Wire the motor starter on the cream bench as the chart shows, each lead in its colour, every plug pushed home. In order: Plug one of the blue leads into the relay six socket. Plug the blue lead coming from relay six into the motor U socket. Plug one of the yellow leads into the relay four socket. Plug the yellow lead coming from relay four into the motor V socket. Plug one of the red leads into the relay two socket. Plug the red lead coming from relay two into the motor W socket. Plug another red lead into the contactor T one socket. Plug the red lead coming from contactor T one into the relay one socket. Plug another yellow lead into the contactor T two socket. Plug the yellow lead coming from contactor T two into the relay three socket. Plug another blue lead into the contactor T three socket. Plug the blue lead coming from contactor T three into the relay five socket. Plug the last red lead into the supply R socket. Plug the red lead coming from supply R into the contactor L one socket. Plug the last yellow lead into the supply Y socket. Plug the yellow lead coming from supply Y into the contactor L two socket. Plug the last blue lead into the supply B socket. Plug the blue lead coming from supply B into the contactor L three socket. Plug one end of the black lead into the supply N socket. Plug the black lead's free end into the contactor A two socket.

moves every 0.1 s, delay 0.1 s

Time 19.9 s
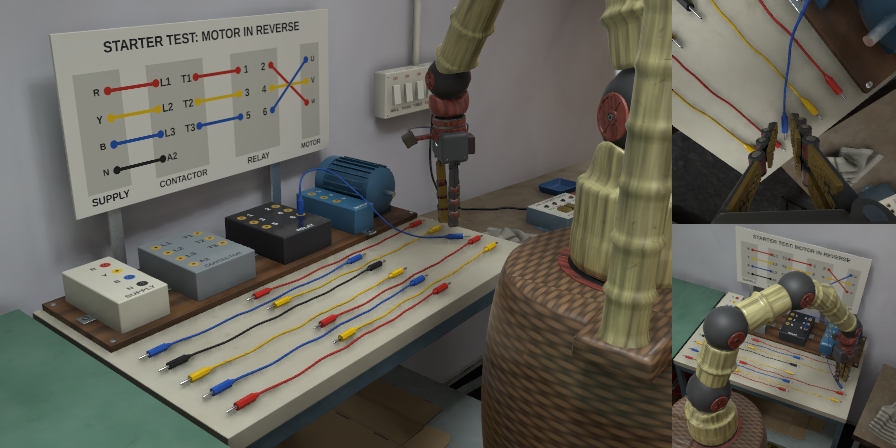C521 R562623595507600500492500600019e575480522

R500511499
R500510498
R500508498
R500505499
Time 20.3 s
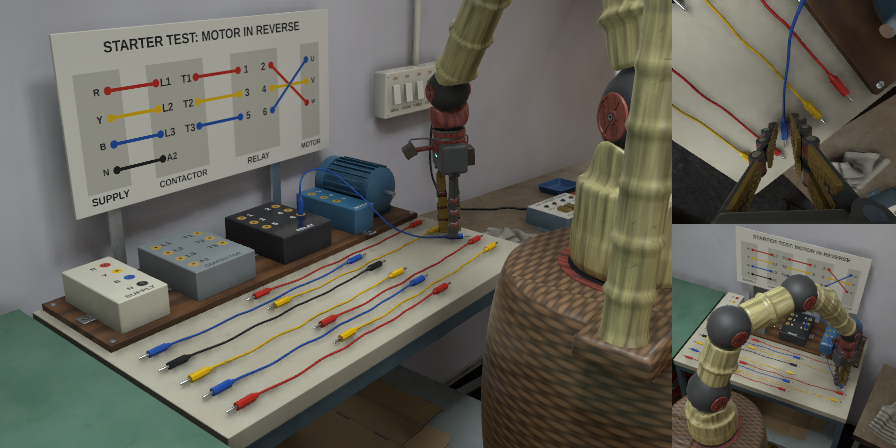C521 R562629595507600500492500600019e575483524

R500503499
hold
hold
R500500498500500500481
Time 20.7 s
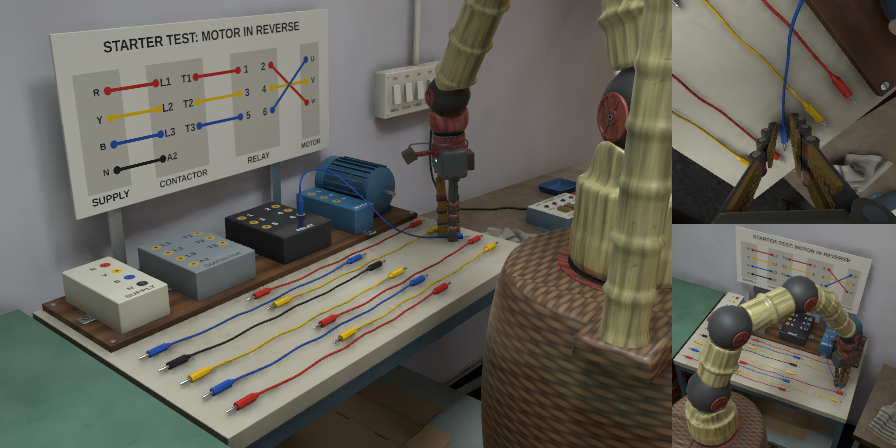C521 R562630595507600501492500600019e575484524

hold
hold
hold
hold
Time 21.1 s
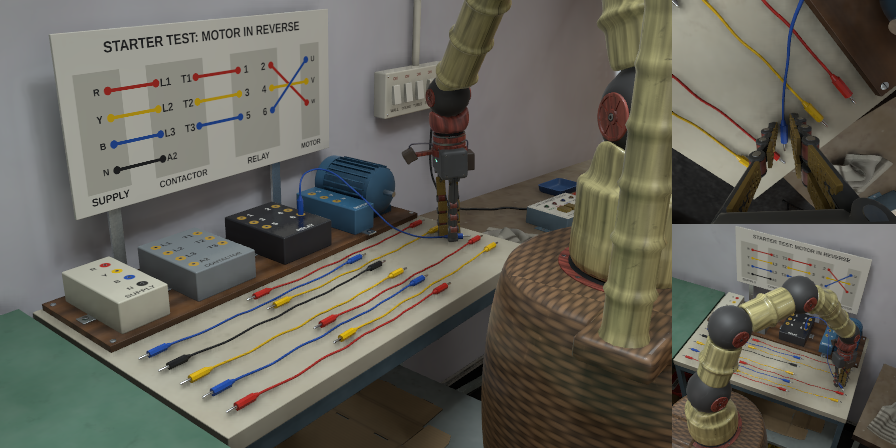C521 R562630595507600501492500600017e575484524

hold
hold
hold
hold
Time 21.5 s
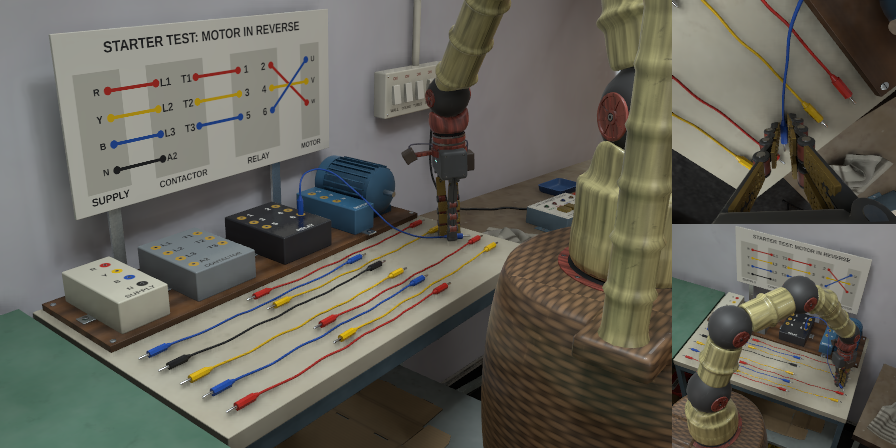C521 R562631595507600501492500600011e575484524

hold
R501486498
R500471498499501501500
R497456501495503506500
R493453501490506512500e513487501
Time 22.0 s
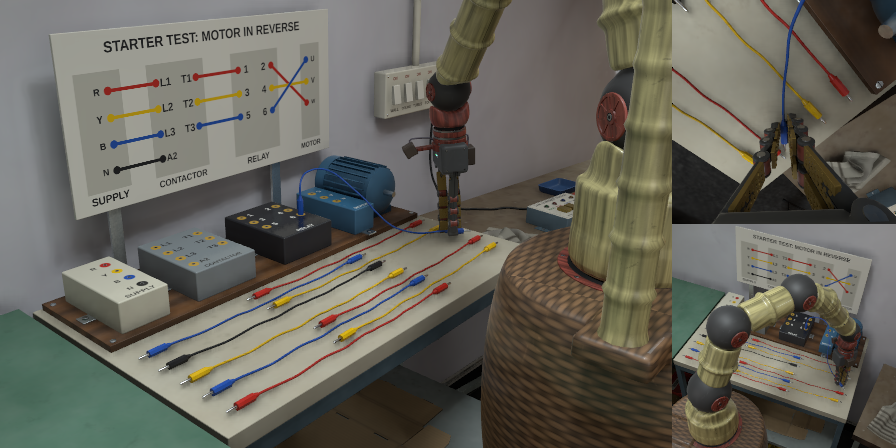C521 R562626595506600501493500600011e575481522

R483458506488510518500e515496508
R473467507488514522500e513503513
R468476507490517524500e513506513
R469482506494519526500e514507508
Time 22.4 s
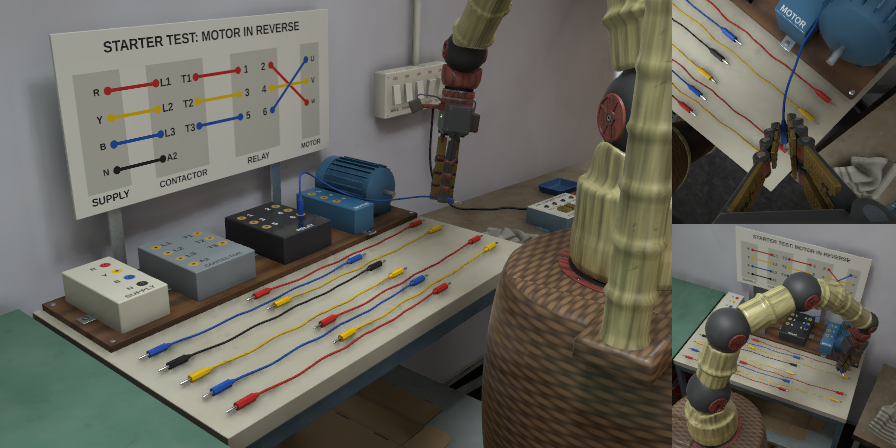C521 R555609596483598487504514599011e581477523

R470486503497519527500
R470487503500518528500
R470489503504517529500
R469491503507517529500
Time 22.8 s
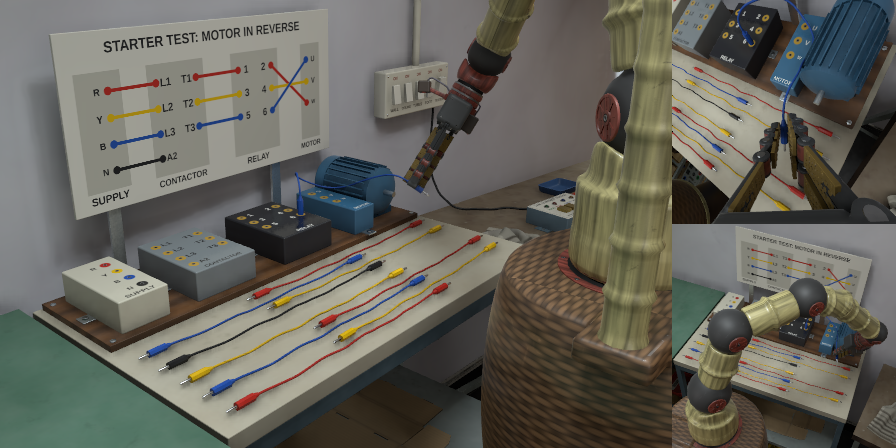C521 R542603599446583491522525594011e587478524

R468492503511517528500
R467493503513517526500
R466493504515517524500
R464494505517517522500
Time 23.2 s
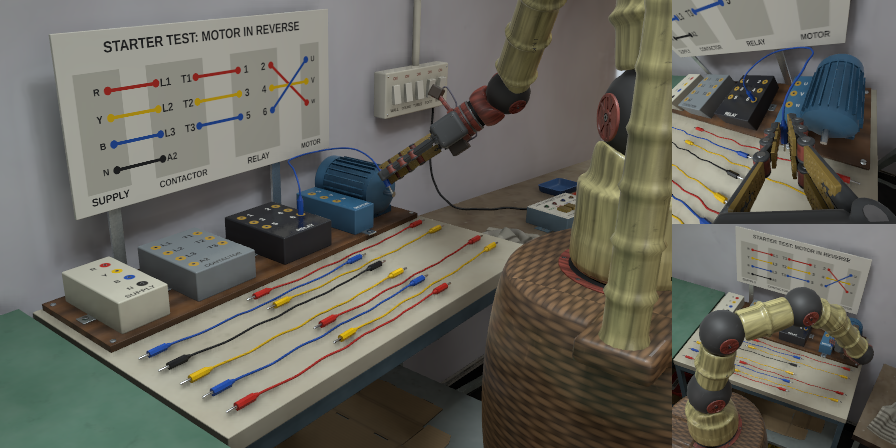C521 R528600601419556516534523591011e589483519

R461495509519515519500
R458496513520515516500
R458497518518517512500
R461499522516519508500
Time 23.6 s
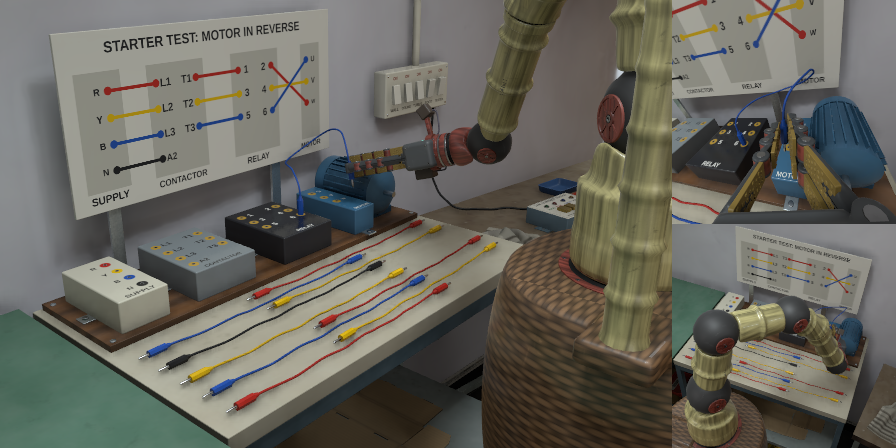C521 R512599605414524545548512587011e582495515

R466500522512518505500
R472503520508516502500
R480505515504510501500
R487508510502504500500
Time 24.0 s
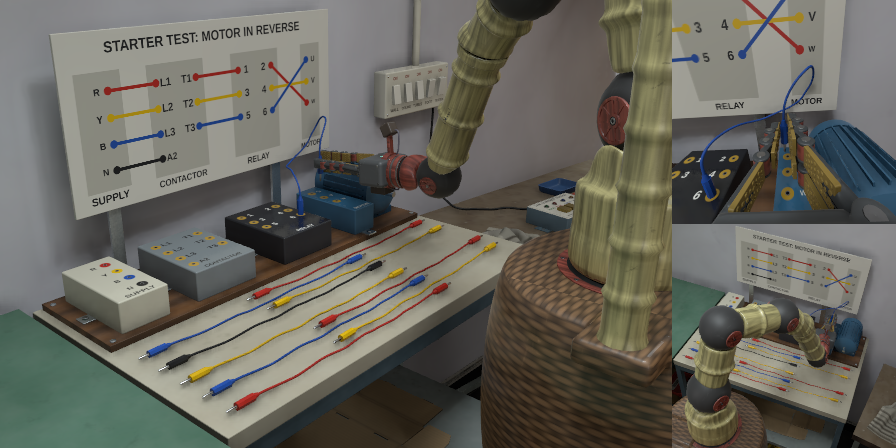C521 R497600615426508567568502574011e569506514

R494510505
R498510502
R500506499
hold
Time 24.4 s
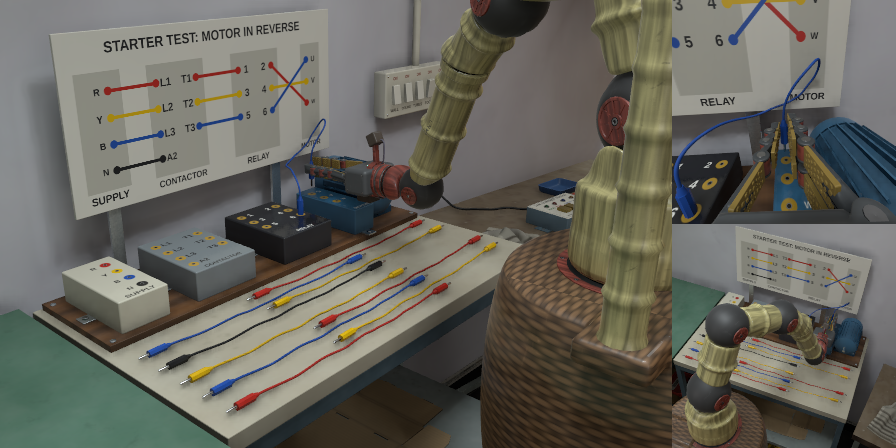C521 R493604618429506570570501571010e565512516

hold
hold
hold
R501500499
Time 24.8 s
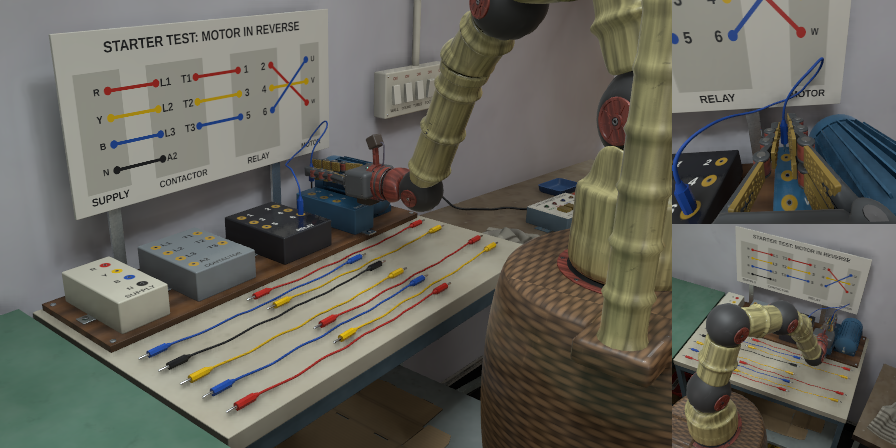C521 R493605618429507570570501571010e565512516

R501502499
R501504499
R501505499
R501506499
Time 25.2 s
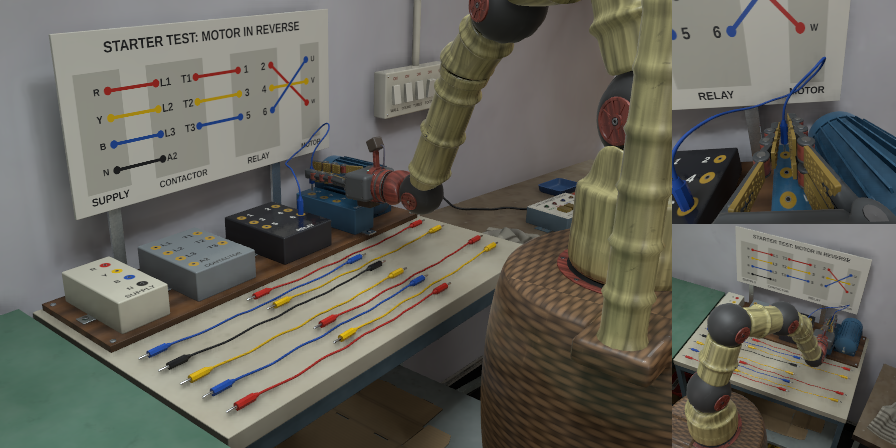C521 R493607618429507570570501571010e565514517

R500505498
R500503498
R500504498
hold
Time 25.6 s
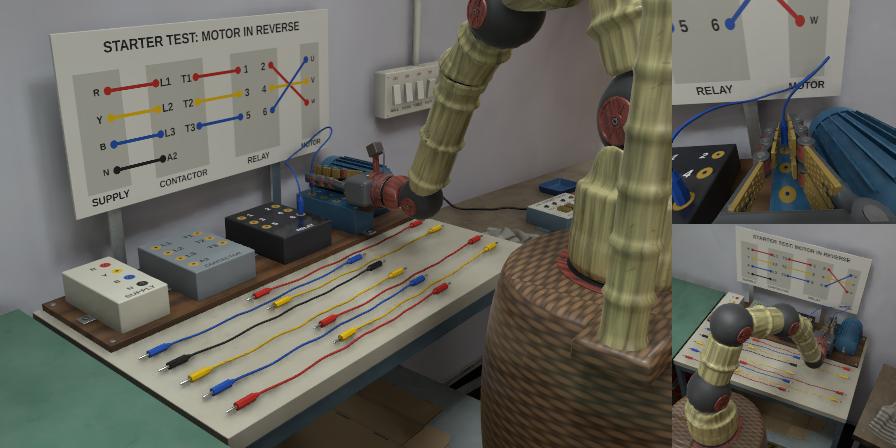C521 R493609618429506570570500571010e565516518

hold
hold
R501502498
R501504498
R501506497
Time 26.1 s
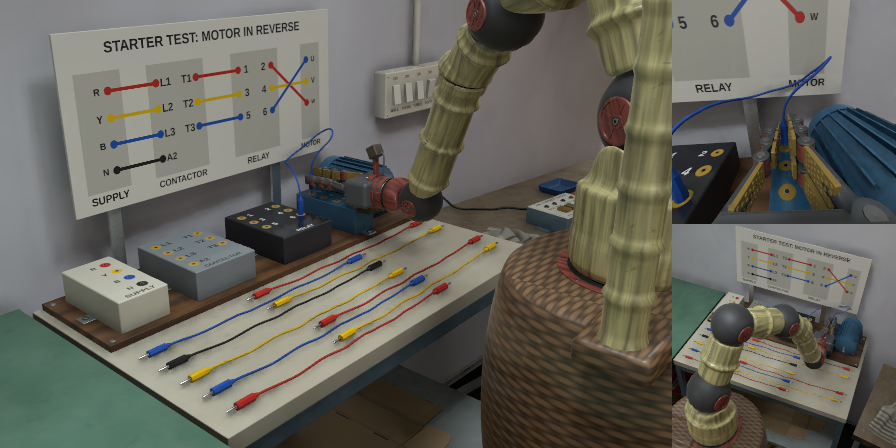C521 R493610618429506570570500571010e565517518

R501507497499500499500
R502506496498500499500
R502508495498500498500
R502510495
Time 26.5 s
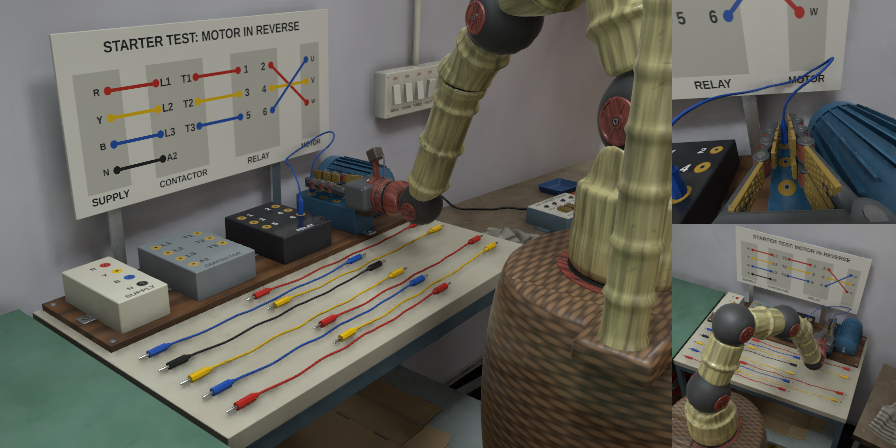C521 R493611618429506570570501571010e564518519

R503512494497500498500
R503513494
R503512494497500497500
hold
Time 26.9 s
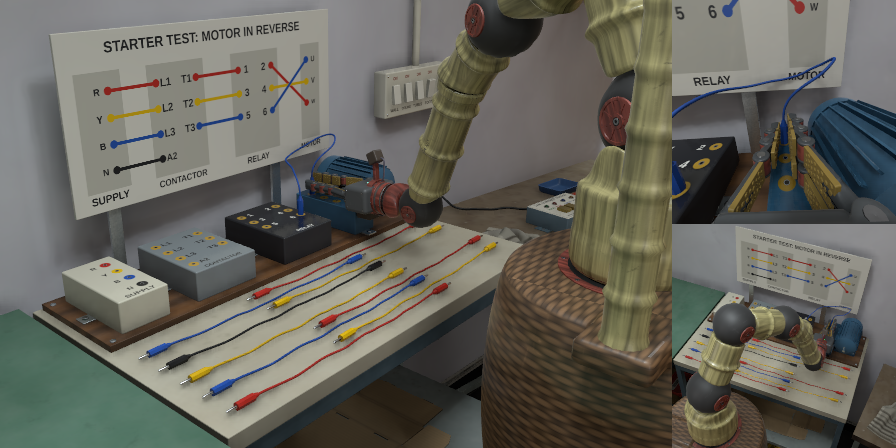C521 R493613618429506570570501571011e564519519

hold
R502507496498500498500
R501503497498500499510
R501502498499500499509
R501502498499500499500
